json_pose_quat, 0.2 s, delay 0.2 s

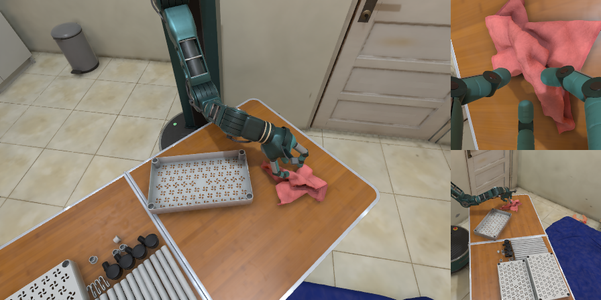R 484 427 761, 3 47 -88, 5 -88 -47, 38, tips 0 -27 153, 24 14 153, -24 14 152. Camera 904 305 1394, -58 -11 -81, -14 99 -3
{"arm": {"position": [0.484, 0.427, 0.761], "rotation": [0.242, -0.970, -0.022, -0.019], "gripper": 0.038, "thumb": [0.000, -0.027, 0.153], "index": [0.024, 0.014, 0.153], "middle": [-0.024, 0.014, 0.152]}}

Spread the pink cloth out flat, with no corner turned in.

{"arm": {"position": [0.516, 0.483, 0.739], "rotation": [0.226, -0.972, -0.003, -0.058], "index": [0.023, 0.014, 0.152]}}
